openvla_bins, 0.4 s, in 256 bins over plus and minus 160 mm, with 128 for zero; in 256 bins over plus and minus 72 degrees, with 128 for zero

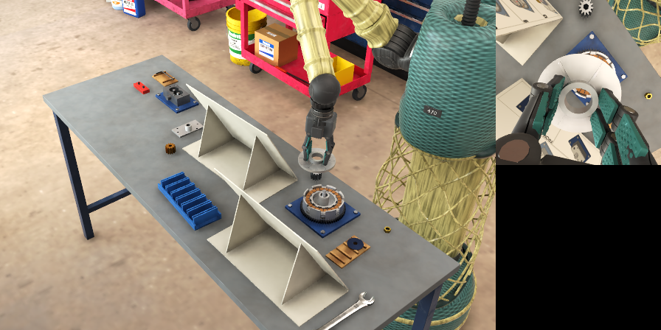R 212 -33 1765, -1 77 63, 94 23 -26, 48. Camera 1301, -1 -79 -62

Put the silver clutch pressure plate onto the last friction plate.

149 180 165 127 113 116 89
